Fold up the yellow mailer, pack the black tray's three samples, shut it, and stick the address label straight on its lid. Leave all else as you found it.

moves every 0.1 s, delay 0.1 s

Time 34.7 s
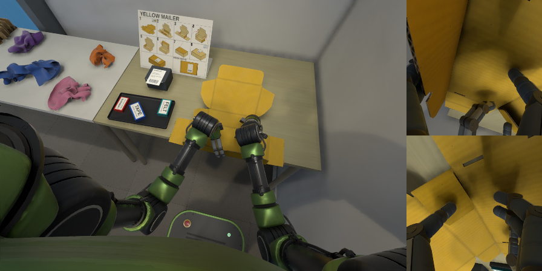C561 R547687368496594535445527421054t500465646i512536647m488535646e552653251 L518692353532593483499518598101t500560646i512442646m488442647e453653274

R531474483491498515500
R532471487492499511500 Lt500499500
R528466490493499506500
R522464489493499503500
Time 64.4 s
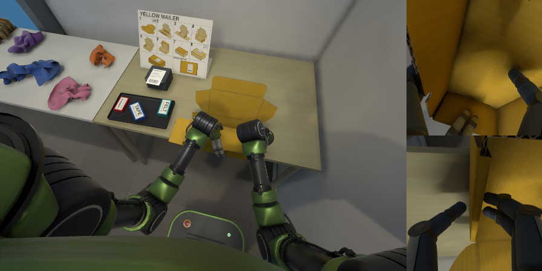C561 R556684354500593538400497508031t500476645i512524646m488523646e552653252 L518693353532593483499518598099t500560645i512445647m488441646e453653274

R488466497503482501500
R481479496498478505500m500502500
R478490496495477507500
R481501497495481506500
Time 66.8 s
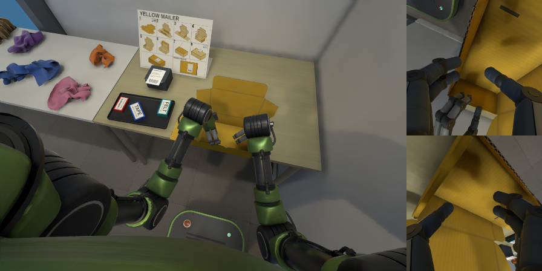C561 R543676355478595523417494444056t500461646i512535646m488535647e552653253 L511677354534592481498521598039t500527643i512471646m488470645e454653277

hold
Li500498500
Lm500499500
R499499499500498499500 L495499502501500499500
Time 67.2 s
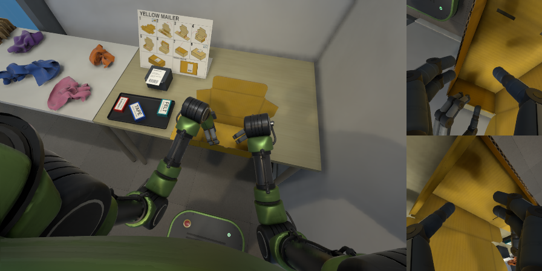C561 R543676356478595522418494442055t500463646i512535646m488535647e552653253 L510677355534592481498521598054t500536645i512465646m488465647e454653277

R498499500499493498500 L487500508501499498500
R495499503498487497500 L474502517503497496500
R492501506497479496500 L460505529504496494500
R491506508497477496500 L448508537505495493500
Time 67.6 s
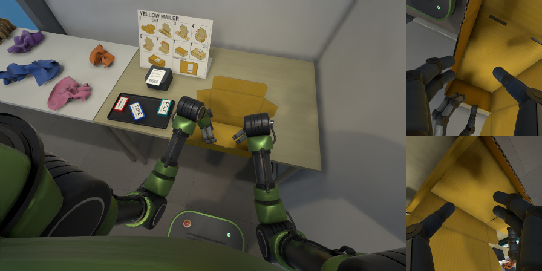C561 R541676356478596518425495434055t500463646i512535646m488535647e552652255 L504677359537591484497519598054t500536645i512465646m488465647e452653277

R492514507498480496500 L441509542506494492500
R495522504499487498500 L439510544506494492500
R497526501 L439510545507494492500
R499528499 L451511548506495493500
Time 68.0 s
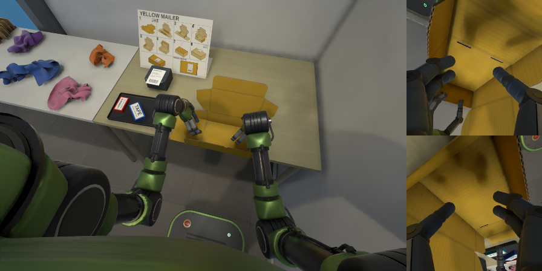C561 R540681358478597512438496422055t500463646i512535646m488535647e552652256 L486680373546588491493514599054t500536645i512465646m488465647e449653279

R500528499 L469514551505496495500
R500528499 L493516546
R500528500 L514514534
R500526498 L529510516
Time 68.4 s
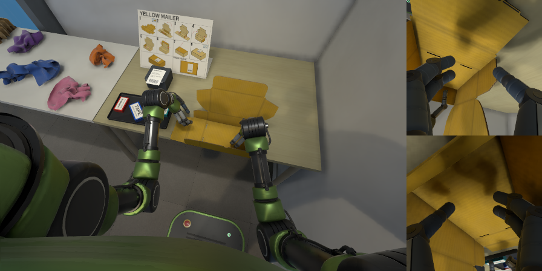C561 R540689358478597512438496421055t500463646i512535646m488535647e552653254 L480684387551586496490511599055t500536645i512465646m488465647e448652286

R500522496 L536505500
R500516494 L531502486
L520499475
L509498468502500500500
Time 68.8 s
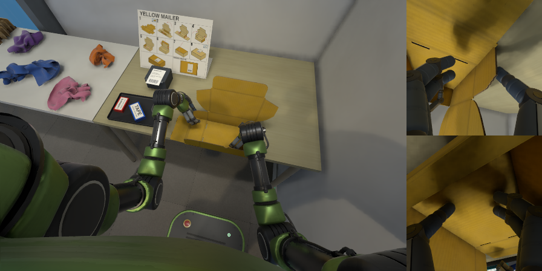C561 R539695358478597513438497421055t500463646i512535646m488535647e552653252 L489686387550586496490510599055t500537645i512465646m488465647e450651288

Rt500501500 L504498464504500500500
R500507497t500502500i500502501 L505499463505500501500
L510499464506500502500
Ri500502501 L516499467507500504500t500498500
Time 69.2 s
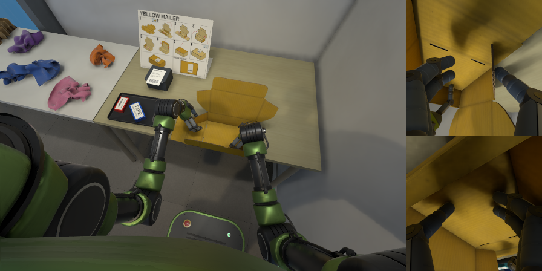C561 R539695358478597513438497421055t500462645i512534646m488535647e552653252 L491686377550587500489506599056t500538646i512465646m488465647e450653278

Rt500502500i500503501 L522500471507500506500
L528501477509500509500
Rt500503500i500503502 L533502483510500511500t500498500
R500507497499500500500 L535503490512499513500t500498500
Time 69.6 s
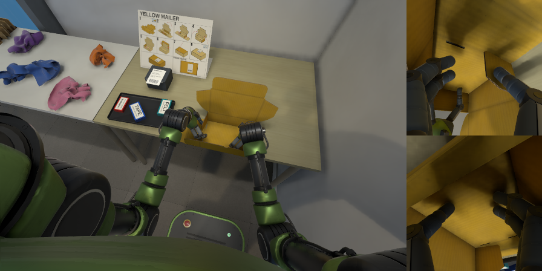C561 R539695358478597513438497421055t500462645i512534646m488535647e552653253 L498686369543590507489497599056t500537646i512465646m488465647e448654268

Ri500503502 L536504499514498515500t500498500
Ri500504502 L535506507516498517500
L535506513517497517500
L529505513515498515500
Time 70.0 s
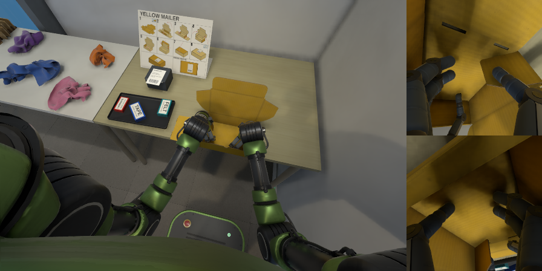C561 R539695358478597513439497421055t500463645i512534646m488535647e552653253 L508688369528594522489481598053t500535646i512465646m488465647e449654267

Rt500503500 L520503508
Ri500504502 L504499501502500502500
L487494492494501495500t500501500
Ri500505502 L473489487488502490500
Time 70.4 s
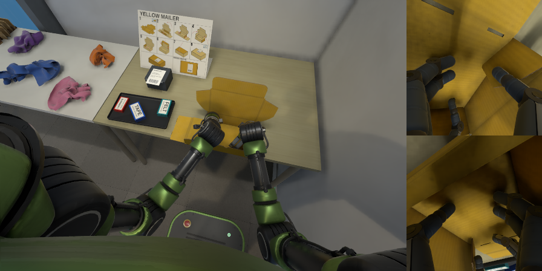C561 R539695358478597512439496421055t500463645i512535646m488535647e552653253 L513689371519593531490471595053t500535646i512465646m488465647e452654271

Rt500503501 L465486486484502488500t500502500
L462483490485502490500
L463478496487502493500
Rt500502500 L467471499490501496500
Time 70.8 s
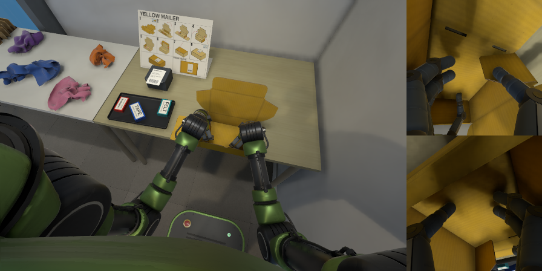C561 R539695358479597513438497421054t500464646i512535647m488535647e552653253 L503685368530594516489487599055t500536646i512465646m488465647e449654268

L474464501492501499500
L474467495492501503500
Rt500501500 L469478484492503506500
Ri500506501 L461491473490505508500
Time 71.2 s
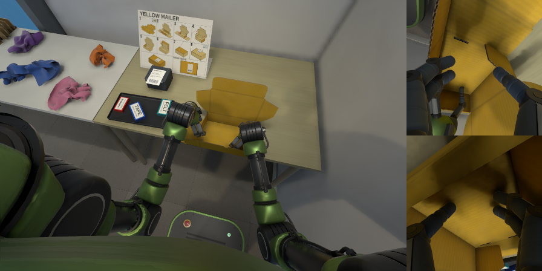C561 R539695358478597512438496421054t500464646i512535647m488535647e552653253 L494675367531595507490496599055t500537646i512465646m488465647e449654270

L455499464489506509500
L456507465489506509500
Rt500500499 L463515471490505508500
L474525482492504506500
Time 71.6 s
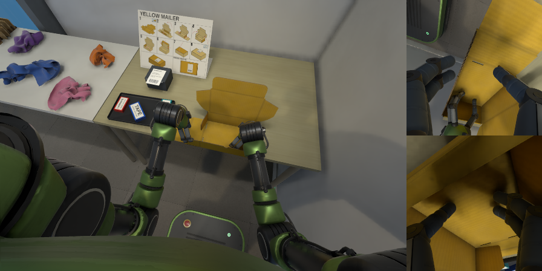C561 R539695358479597513438497421054t500464646i512535647m488535647e552653253 L481675357522597495496506600055t500537646i512465646m488465647e448654267

L486533493494503504500
L495533505495501502500
Ri500507502 L502525516
L507515525499497500500
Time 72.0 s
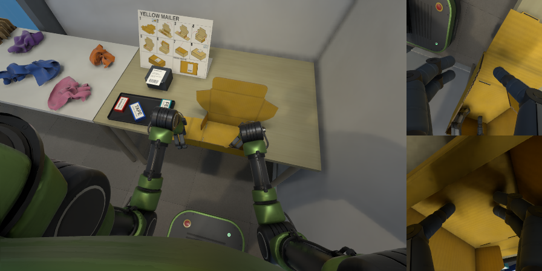C561 R539695358478597512439496421054t500463645i512535646m488535647e552653253 L476684355518598487498513599055t500537646i512465646m488465647e447654264

Rt500501501 L511507530500494500500
Ri500508502 L516502530500489499500
L522500526501485498500
L527500519500481497500
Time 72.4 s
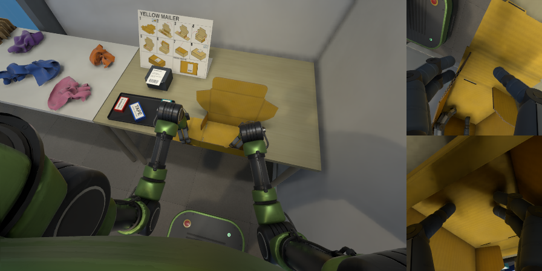C561 R539695358478597512438496421054t500464645i512535646m488535647e552653253 L480687365520597488489514598055t500537646i512465646m488464647e450654274

L532501510499479497500
L534502501498479497500
Rt500499500 L535504493496482497500
Ri500508502 L534505487495486498500
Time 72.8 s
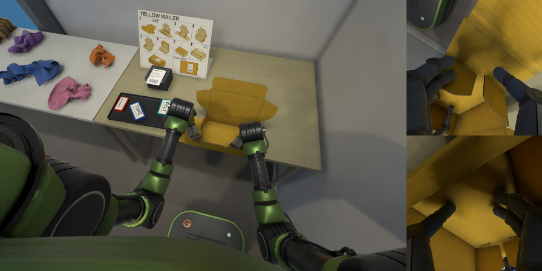C561 R539695358479597512438497421054t500464646i512535646m488535647e552653253 L489687367524597491471516594055t500537646i512465646m488465646e452653277

L533505484493490498500
L527504484494493498500m500498500
L518503489
L502500494500498500500i500496500
